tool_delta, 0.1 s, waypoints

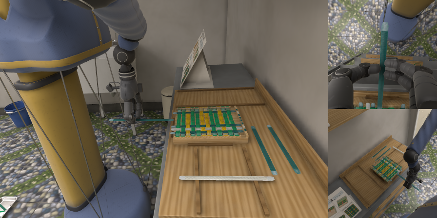R -159 436 768, -2 100 1, 10 0 99, 7, tips 0 -16 158, 15 14 160, -15 14 160. Base. Camera 499, -4 46 89, 100 9 0

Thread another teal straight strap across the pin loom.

R498499505501497500493t500504498i500497499m500497498 B500500500
